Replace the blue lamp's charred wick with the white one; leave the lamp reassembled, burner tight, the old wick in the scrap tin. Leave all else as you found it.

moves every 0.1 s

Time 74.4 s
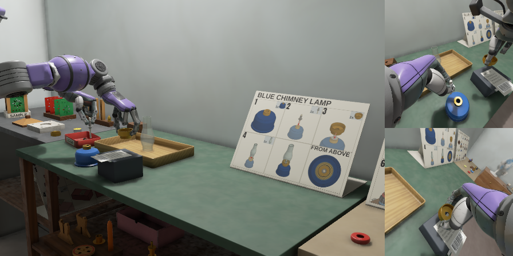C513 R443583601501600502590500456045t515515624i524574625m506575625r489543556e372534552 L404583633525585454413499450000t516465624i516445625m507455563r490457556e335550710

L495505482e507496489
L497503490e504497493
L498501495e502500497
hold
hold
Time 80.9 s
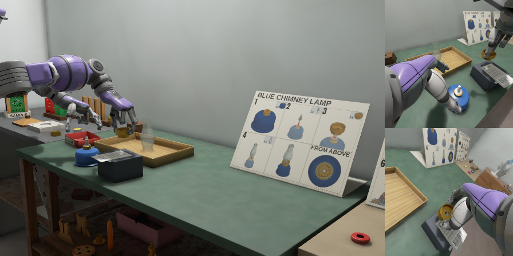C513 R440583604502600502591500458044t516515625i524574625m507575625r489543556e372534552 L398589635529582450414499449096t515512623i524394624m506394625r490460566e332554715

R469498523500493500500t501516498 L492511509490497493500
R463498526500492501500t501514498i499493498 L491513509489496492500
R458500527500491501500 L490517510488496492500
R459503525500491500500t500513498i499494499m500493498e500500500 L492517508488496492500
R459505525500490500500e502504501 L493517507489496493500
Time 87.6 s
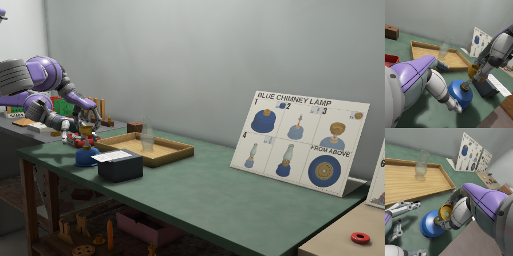C513 R403587627500600502599500489045t516515625i524574625m507575625r489543556e372533553 L393602640550555433420500440096t515512623i524394624m506394625r490460566e319578725

L508516488e510508489
L510518485e512512486
L510518484e512513485
L510514486e511510486
L509510488
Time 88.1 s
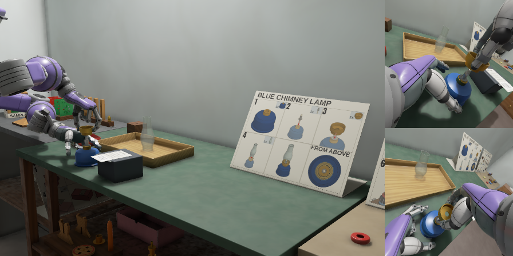C513 R404587627500600502599500489045t516515625i524574625m507575625r489543556e372533553 L398610632550554433420500440096t515512623i524394624m506394625r490460566e325583718

L507507490
L506505492t500491502i500503501m500504500
L504503494t500486502i500508501m500509500
L503502497t500483501i500511501m500513500
Lt500488500i500512500m500513500
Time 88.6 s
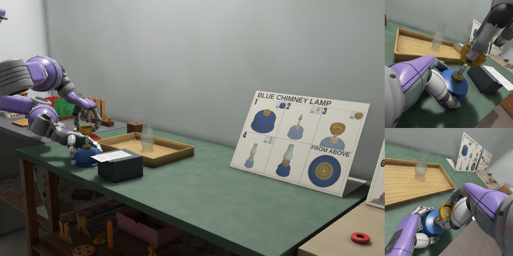C513 R404587627500600502599500489045t516515625i524574625m507575625r489543556e372533553 L401613629550554433420500440084t515501624i524402626m506403625r490460566e328585714

Lt500503500i500511500m500507501
Lt500492501i500502501m500504501
Lt500476500i499507502m500509500r500499498
Lt502459497i499511502m500513499r500500497
L500500500t502460496i499516501m500517498
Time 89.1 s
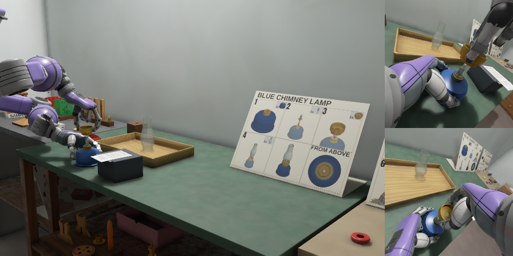C513 R403587627500600502599500489045t516515625i524574625m507575625r489543556e372533553 L401613629550554433420500440081t515500624i524405626m506405626r490459565e328585714

Li499517501m500518498r500500497
Lm500519498r500500497
hold
Lr500500497
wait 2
R500501500 Lr500499498
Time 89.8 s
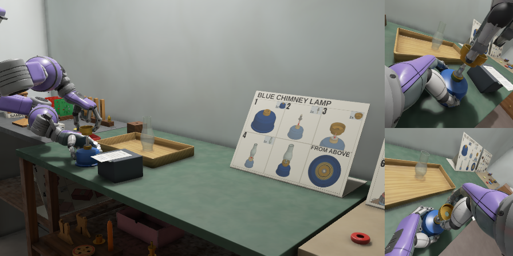C513 R404587627500600502599500489045t516515625i524574625m507575625r489543556e372533553 L401613629550554433420500440079t515499625i524405626m506404625r490460559e328585714

R500503500
R500506501499499500500
R500509501 Lr500499499
R500511501499500500500
R500513501
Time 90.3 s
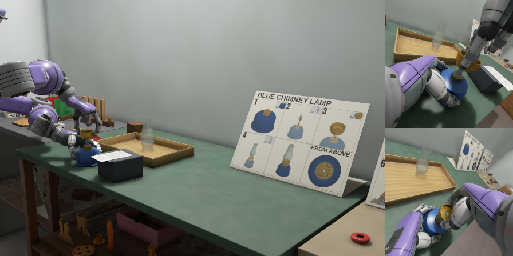C513 R404591628500600501599500489045t516515625i524574625m507575625r489543556e372535554 L401613629550554433420500440079t515499625i524405626m506404625r490458557e328585714

R500514500499500500500 Lr500499499
R500513500
R500511500
R500510500
R499507500
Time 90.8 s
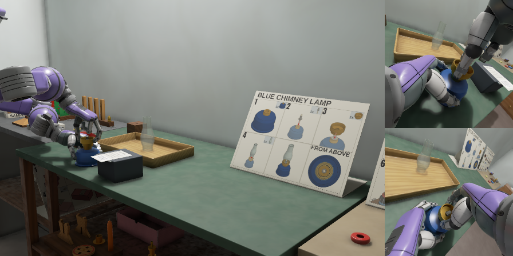C513 R404598628500600500599500489045t516515625i524574625m507575625r489543556e374538555 L401613629550554433420500440079t515499625i524405626m506404625r490457556e328585714

R500505500
R500503500
hold
R500501500t502517498m500492498
hold
hold
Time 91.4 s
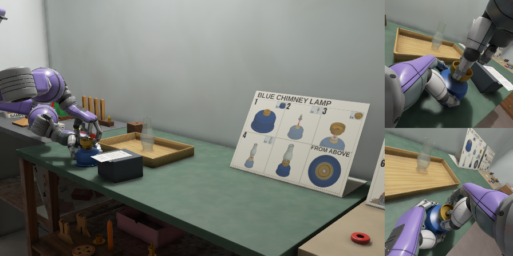C513 R404598627500600500599500489044t515515625i523573625m507575625r489543556e374539555 L401613629550554433420500440079t515498625i524405626m506404625r490457556e328585714

R500501501500505500500t501509499i499496499m500496499
R501501500500513500500t500499500i500499500m500499500
R501501500500528500500i500501500m500499500
R501501500500543500500t501501500i500500501m500499500e505498538
R500501500500548500500i500499500e502493545
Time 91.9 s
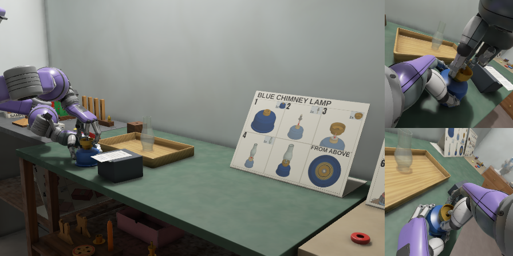C513 R404599627500600501588501452047t515513625i524574625m507576626r489543556e376538565 L401613629550554433420500440079t515499625i524405626m506404625r490457556e328585714

R500500499499550500500t500503500i500499500r501497510e496484545
R500500499499549500500t501507499i500498499m499496499r501497509e493484542
R500500499500551500500t501512499i500496499m499493498r500499504e494492538
R500500499500550500500i499495499r500500497
R500500499500549500500r500500497
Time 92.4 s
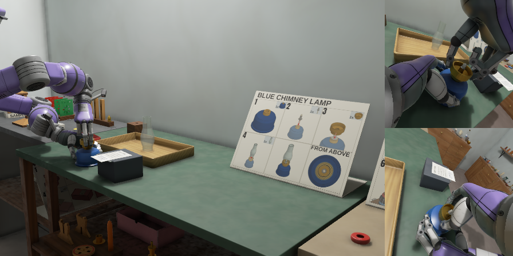C513 R404599627500600500514500401045t515515624i524574625m506576625r490541562e373534585 L401613629550554433420500440079t515499625i524405626m506404625r490457556e328585714

R499500499500550500500t500509499m500494499r500500497
R499500500500550500500t500507499i500497500m500495499r500501497e499510515
R499500500500550500500t500506499e499506513
R499500500500550499500t500505500i500497500m500495499r500501499
R499500500500550500500t500504500i499497500m500495499
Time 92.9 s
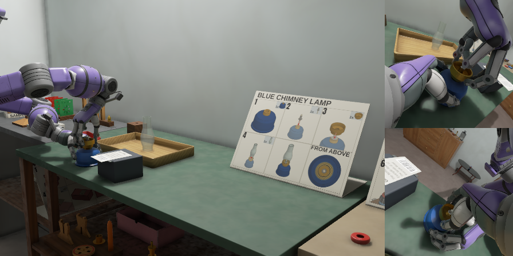C513 R403599627500600500429500430046t515515624i524575625m506577626r490542558e374541592 L401613629550554433420500440079t515498625i524404626m506404625r490457556e328585714

R500500500501550500500i499498500m500496499r500500501
R500500500501549500500t499503499r500500502
R499500500500549500500r500499502
R499500500500550500500m500496499r500499502
R500500501501548499500t499502500e499489455
